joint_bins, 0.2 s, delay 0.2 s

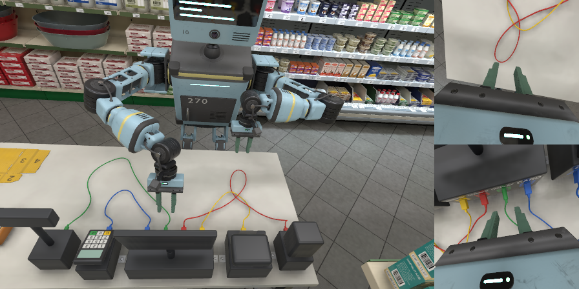R joints 123 27 -108 88 77 -66 66, 628 -138 966, 41 0 -91, 0 -100 0, 34. L joints 119 41 -85 131 89 -94 92, 385 140 1021, 18 0 -98, 3 -100 0, 34. Torso joints 438. Base. Camera 1048 -44 1665, -73 9 -68, 3 100 9

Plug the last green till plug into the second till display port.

134 134 130 145 129 122 137 80 128 128 128 128 128 128 128 78 128 128 128 128
